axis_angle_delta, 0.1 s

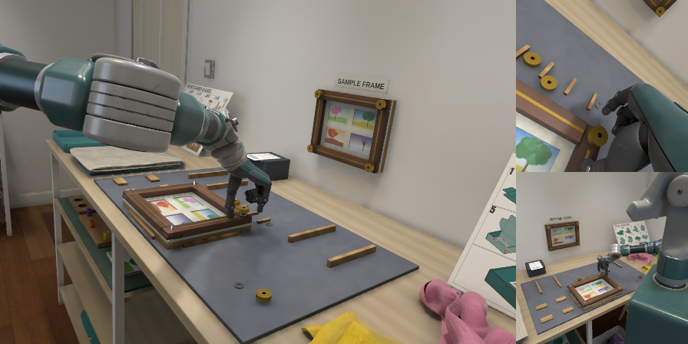R 499 -453 861, 0 2 -100, 90 -43 0, 43, tips 15 8 124, 15 90 125, 7 44 74, -10 41 65, -22 40 58. Base. Camera -231 -836 1188, 86 43 -27, 46 -88 10

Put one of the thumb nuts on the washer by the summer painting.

position: -0.2 0.0 0.1; rotation: -0.65 -0.76 0.07 0.5; gripper: 5.2; thumb: 0.2 -0.9 -0.1; index: 0.0 0.0 0.0; middle: 0.0 0.0 -0.1; ring: 0.0 -0.1 0.1; little: 0.1 0.0 0.1
base: 0.0 0.0 0.0
